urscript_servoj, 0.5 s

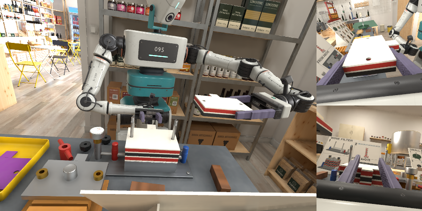R joints 28 22 -89 108 -81 -98 -89, 454 -85 985, 93 -17 33, -18 -98 -1, 52. L joints 87 42 -102 50 -3 92 -103, 538 170 1072, -19 -97 -17, -98 19 0, 110. Torso joints 370. Base. Camera 955 -232 1265, -87 29 -39, 26 96 12
servoj([0.4863, 0.3845, -1.5479, 1.8809, -1.4095, -1.7082, -1.5537]) # right
rq_move(152) # right
servoj([1.5187, 0.7381, -1.7769, 0.8691, -0.0570, 1.6019, -1.7926]) # left
rq_move(36) # left
set_torso([0.370])
set_base([0.000, 0.000, 0.0000])

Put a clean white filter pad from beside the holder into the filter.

servoj([0.4891, 0.6583, -1.4689, 2.1819, -1.3623, -1.6519, -1.5929]) # right
servoj([1.5174, 0.7394, -1.7749, 0.8700, -0.0519, 1.6034, -1.7924]) # left
rq_move(56) # left
set_base([0.000, 0.000, 0.0001])
